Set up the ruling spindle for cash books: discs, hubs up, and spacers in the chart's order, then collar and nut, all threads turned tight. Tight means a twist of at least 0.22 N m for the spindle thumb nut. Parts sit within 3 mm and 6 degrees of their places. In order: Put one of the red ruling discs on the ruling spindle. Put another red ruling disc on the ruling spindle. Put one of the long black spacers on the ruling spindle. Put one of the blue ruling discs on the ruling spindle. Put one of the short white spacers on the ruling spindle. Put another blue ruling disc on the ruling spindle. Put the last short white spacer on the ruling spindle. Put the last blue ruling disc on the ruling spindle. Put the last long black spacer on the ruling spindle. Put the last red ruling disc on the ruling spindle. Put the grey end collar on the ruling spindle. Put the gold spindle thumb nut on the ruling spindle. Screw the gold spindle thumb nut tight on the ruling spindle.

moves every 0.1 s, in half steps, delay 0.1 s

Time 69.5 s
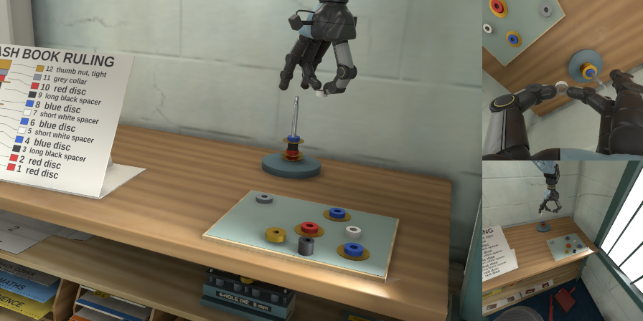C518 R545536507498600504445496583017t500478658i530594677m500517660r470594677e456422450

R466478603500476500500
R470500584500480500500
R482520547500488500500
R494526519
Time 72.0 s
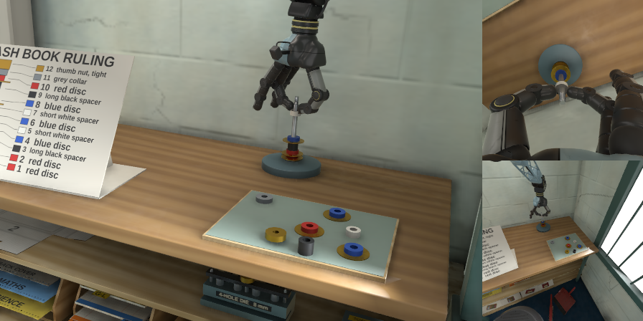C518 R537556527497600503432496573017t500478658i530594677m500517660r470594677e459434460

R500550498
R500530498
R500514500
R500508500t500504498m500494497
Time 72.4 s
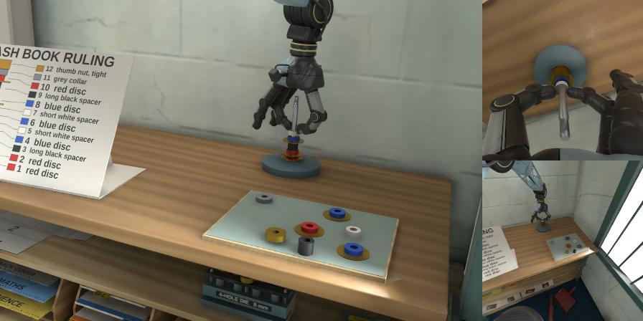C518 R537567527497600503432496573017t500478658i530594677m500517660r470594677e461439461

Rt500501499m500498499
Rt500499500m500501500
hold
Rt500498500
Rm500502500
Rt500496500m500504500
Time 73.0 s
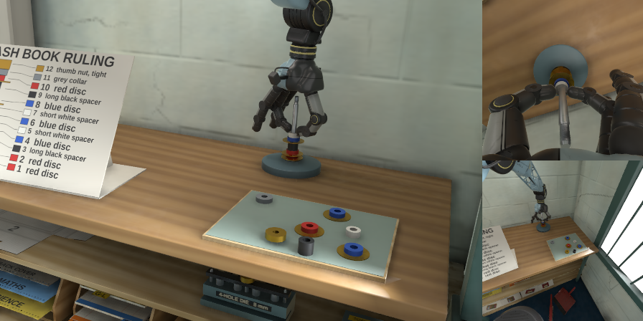C518 R537568527497600503432496573019t500477657i530594677m500518660r470594677e462440461

Rt500498500i500502499r500502499
Ri500516491m500503500r500516491
Ri500523487r500520488
Ri500522486r500519488
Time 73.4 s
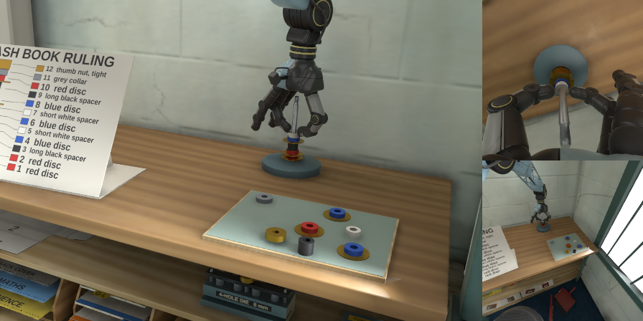C518 R537568527497600503432496573025t500474657i530608670m500522660r470607670e462440461

Ri500514489r500514490
Ri500505495r500510492
Ri500503497r500508494
Rr500505496
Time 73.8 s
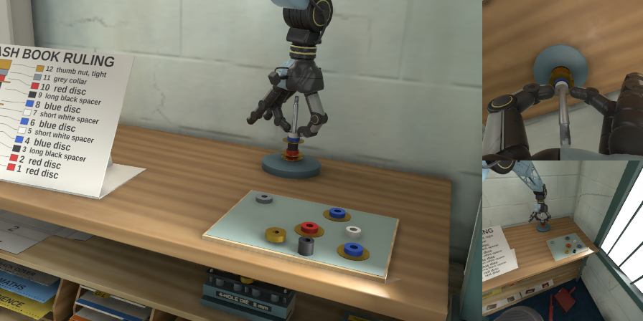C518 R537568527497600503432496573026t500474657i530617664m500523660r470620660e462440461

hold
R500490500t500499500i500506495m500502500
R500470500i500506495
R498440500
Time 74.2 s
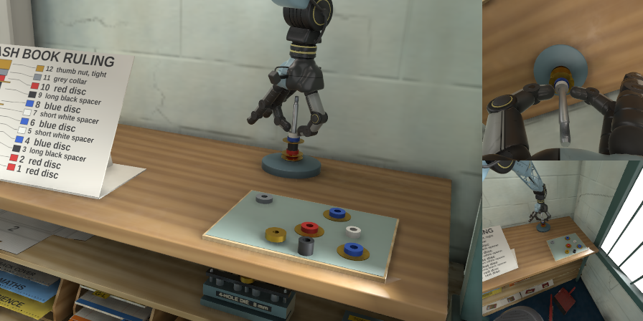C518 R537567527497600503432496573027t500474657i530616664m500523660r470624657e461440461

R498414500i500505496
R499398496t500497500i500505496m500503500
R500398490i500505496
R500424469i500505496
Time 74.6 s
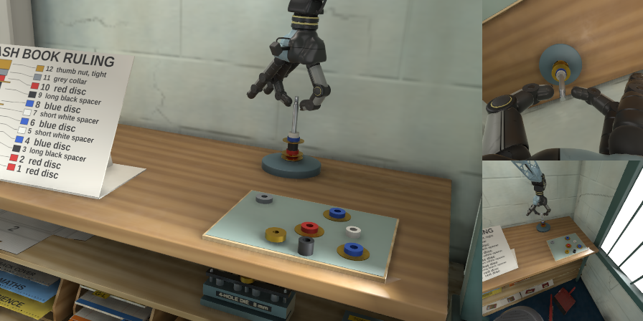C518 R537550526498600503432496573030t500472657i530621661m500526660r470624657e458431459

R502464441500498502500
R508504414
R516530399500498502500
R518544396500498500500
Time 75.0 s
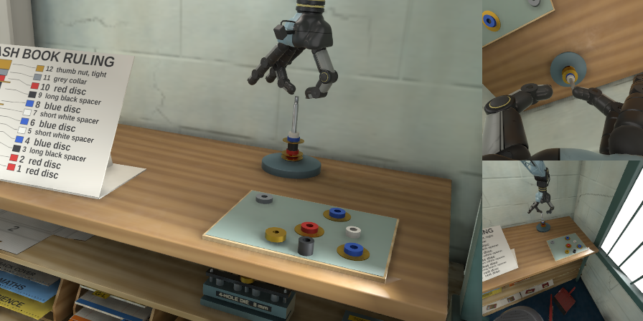C518 R539545511497600503431496573033t500471657i530624657m500527660r470624657e456423449

R522550398
R524550399
R526550399
R526554399
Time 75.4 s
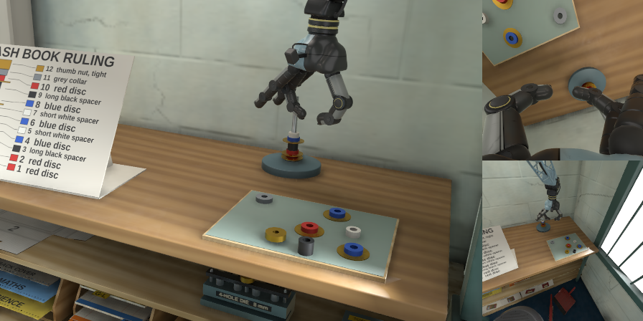C518 R543554493497600503431496572033t500471657i530625657m500527660r470624657e459425441

R526556399
R523556401500502500500
R523554401
R525554405
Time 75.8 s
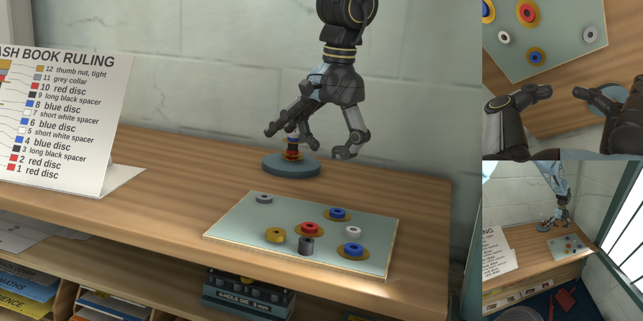C518 R548566470497600503431495573033t500471657i530625657m500527660r470624657e464432428

R523560413500502500500
R518560434
R508554463
R503534486498500498500
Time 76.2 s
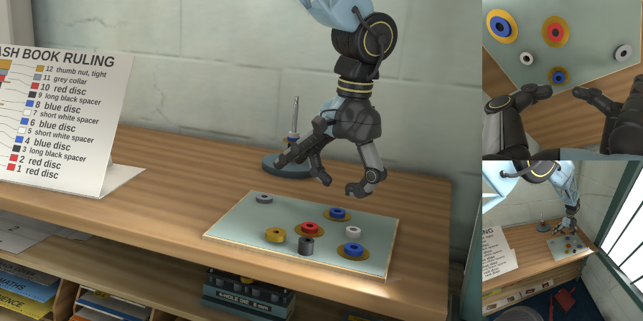C518 R552577457496600504432495573033t500471657i530625657m500527660r470624657e466439421

R498516498
hold
hold
hold
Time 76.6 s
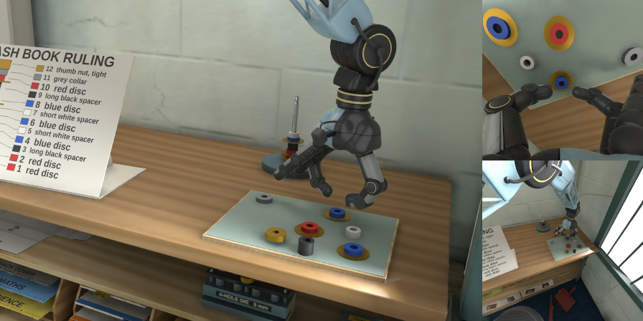C518 R552580456497600503432496573033t500471657i530625657m500527660r470624657e467441421

hold
R502512502
R502524502
R502530502
R500526500t500503501m500498500
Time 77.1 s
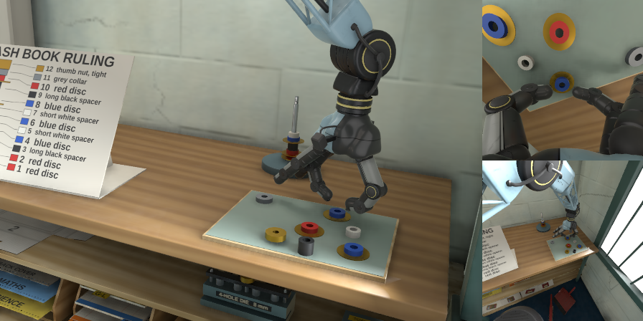C518 R553584457497600503432496573033t500471657i530625657m500527660r470624657e468444421

R498516500t500506501m500495500
R500508500
Rt500504500m500495500
Rt500503500m500495500
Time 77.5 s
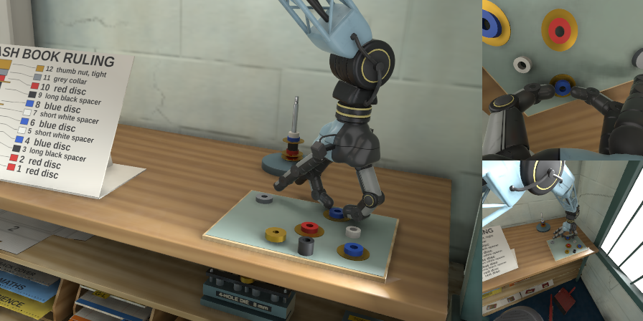C518 R553586457497600503432496573024t500476658i530625657m500522660r470624657e469446422

Rm500495500
Rt500498499m500499499
Rt500500498i500498502m500496498r500498502
Rt500502497i500494505m500494496r500493506
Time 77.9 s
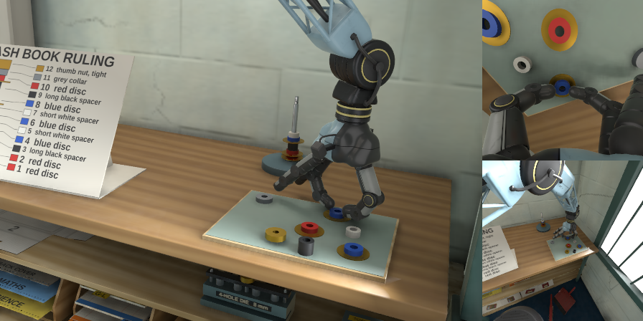C518 R552586457497600503432496573022t500476658i530625657m500520660r470624657e469445422

Rt500504498i500493506m500493497r500493506
R498494500i500493506m500494497r500492506
R498486500t500506498i500492506m500493497r500492506
R497470503i500492506r500492506
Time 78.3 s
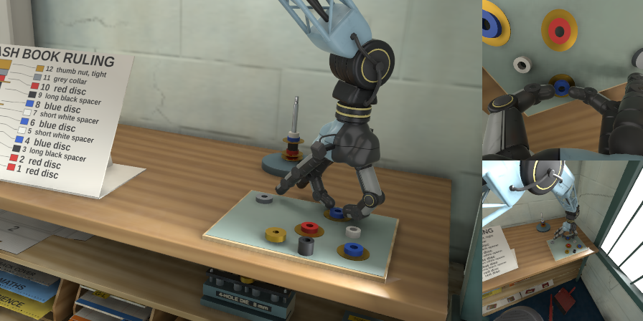C518 R552585456497600503432496573022t500475658i530616664m500520660r470615665e469445422

R496452509i500492506r500492505e489472494
R490438527i500492505m500492497r500492505
R481430549500502500500i500495503r500492505
R474430574500504500500r500492505
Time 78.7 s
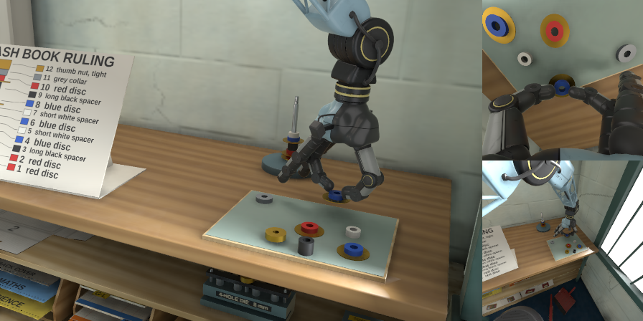C518 R550574461498600503432496574021t500476658i530606671m500520660r470605671e466437422

R471436588i500496502r500493504
R470440592500502502500
R472440592500502502500i500495503
R474440593i500496502r500498500
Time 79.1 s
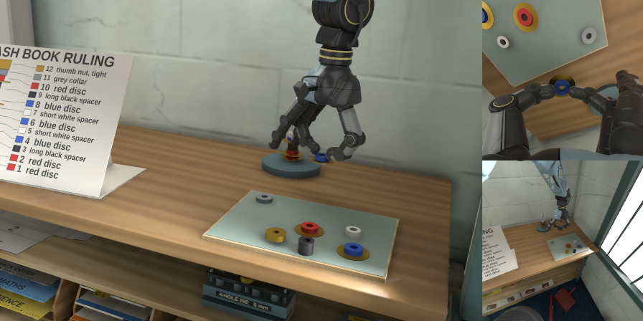C518 R545563477498600503434496575021t500476658i530603673m500520660r470599675e462429429

R476442593
R482442592500496500500t500505498i500498501r500498501
R484442595i500498501r500498501
R488440596502496500500
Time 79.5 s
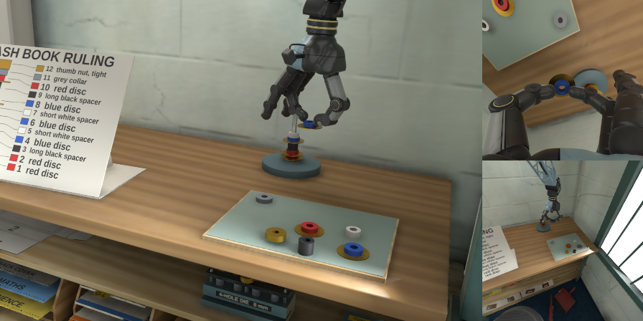C518 R541550498498600503433496574021t500476658i530599675m500520660r470596676e457423442

R492436594502496502500
R499434590
R501432588500500500500
R501440582
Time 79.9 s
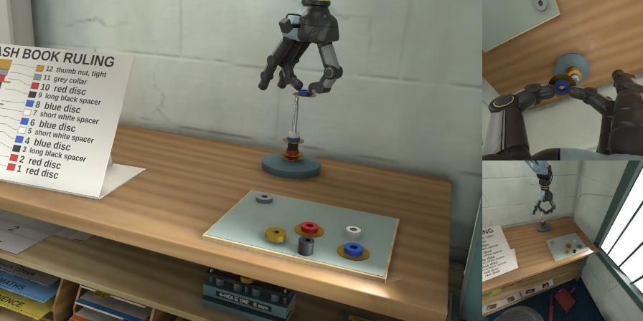C518 R540538514497600503432495573021t500476658i530598675m500520660r470595676e456422449

R499454573
R499482553500502500500
R501510533
R501520513
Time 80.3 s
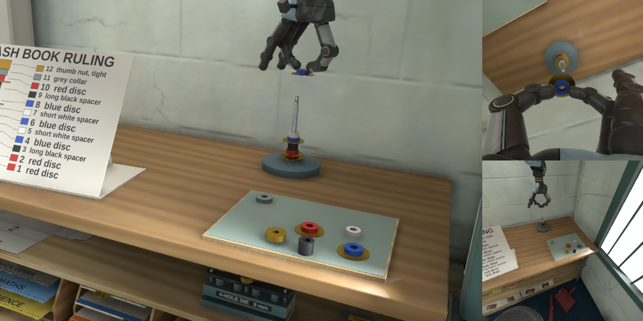C518 R539531527497600503433496574021t500476658i530598675m500520660r470595676e454424458

R499514504
hold
hold
hold
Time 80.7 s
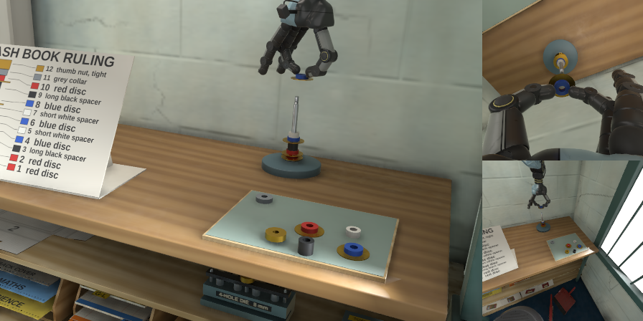C518 R539533528497600503433496574021t500476658i530598675m500520660r470595676e455426459

hold
R495518495
R490534492
R488546491
R491540494
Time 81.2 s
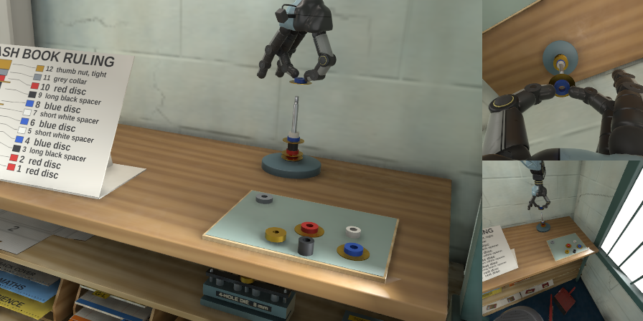C518 R538538527497600503433496574021t500476658i530598675m500520660r470595676e455426459

R493530496
R498520500
R500518500
R500522500
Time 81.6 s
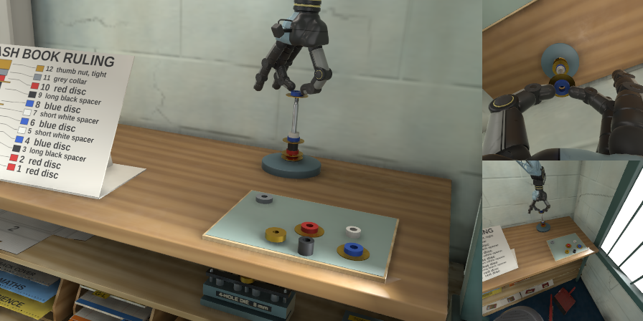C518 R537543527497600503433496574021t500476658i530598675m500520660r470595676e456427459

R498526500
R498532500
R500542500
R500554500
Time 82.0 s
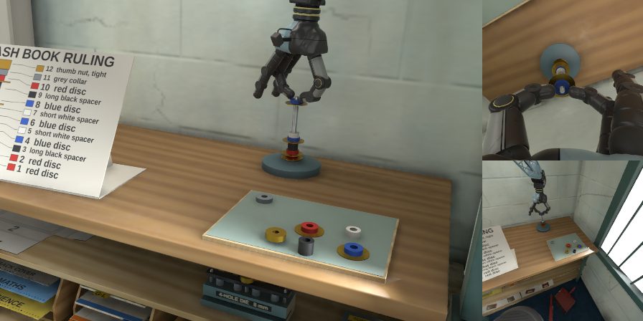C518 R537549527497600503433496574021t500476658i530598675m500520660r470595676e457430459

R500562500
R500564500
R500550500
R500532498
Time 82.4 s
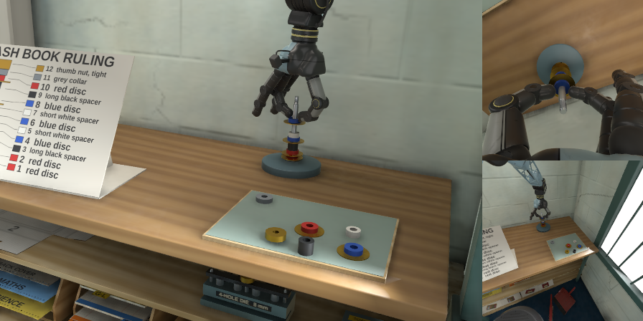C518 R537562527497600503433496574021t500476658i530598675m500520660r470595676e460437461

R500516500
Rt500504499i500499500m500493497
R500502500t500501500m500498499
Rt500499500i500501500m500501500
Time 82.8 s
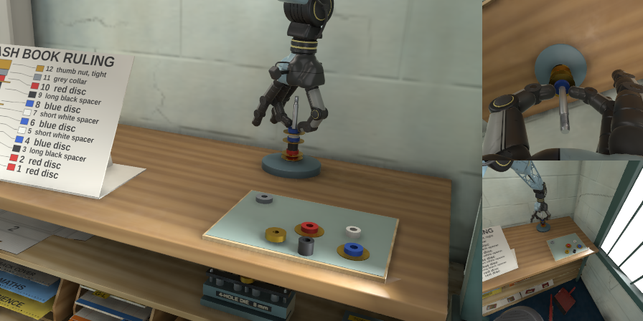C518 R537565527497600503433496574021t500476658i530597676m500520660r470595676e461438461

Ri500501500
Rt500498500m500502500
Rt500498500
Rt500496500m500504500
Rt500498500i500512493r500513493
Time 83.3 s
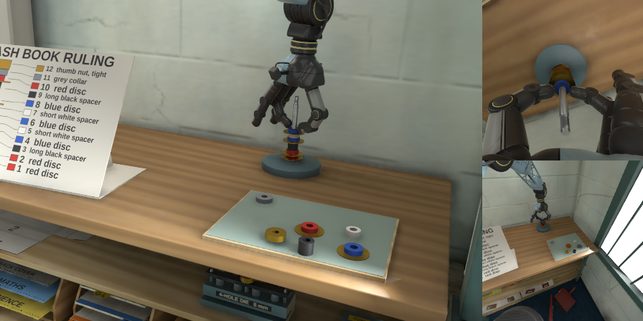C518 R537565527497600503433496574025t500474658i530598675m500522660r470595676e461439461

Ri500515491r500517491
Ri500515490r500520488
Ri500513490r500516489
Ri500512490r500513490
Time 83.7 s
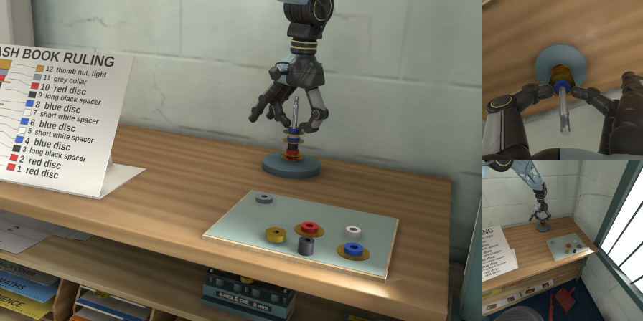C518 R537565527497600503433496574030t500472658i530615665m500525660r470616664e461438461

Ri500510492
Rr500504496
Rr500502498
hold
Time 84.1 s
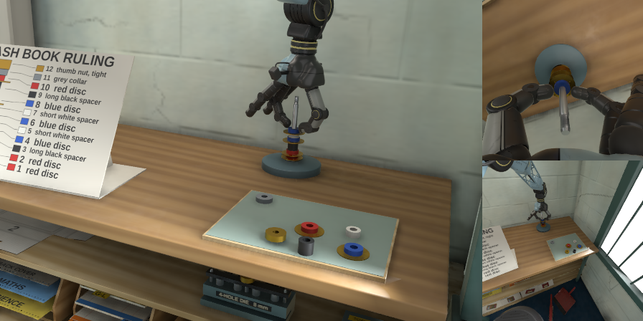C518 R537565527497600503433496574030t500472658i530624657m500525660r470623658e461438461

R500488500t500499500m500502500
R500468500
R500440500
R498412500
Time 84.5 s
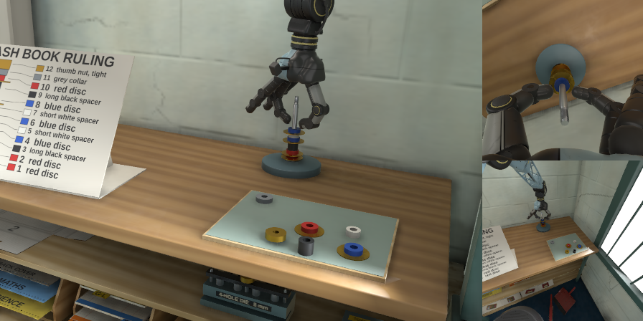C518 R537561527497600503433496574032t500472658i530625657m500526661r470624657e460437461

R500402492t500501500m500499500
R501410478
R505446450500498502500
R509488420500496502500
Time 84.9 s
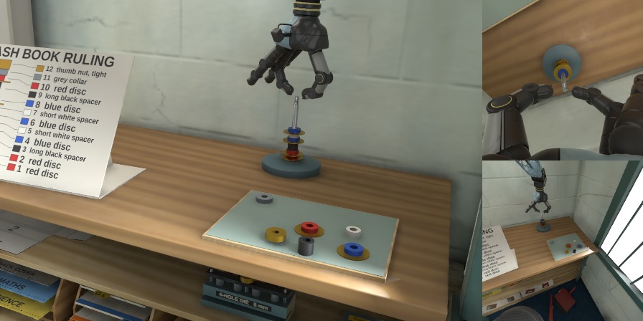C518 R537543524498600503432496574031t500472658i530625657m500526661r470625657e456427458

R514522399
R515534391500498500500
R517538391500498500500
R519538392e516508434
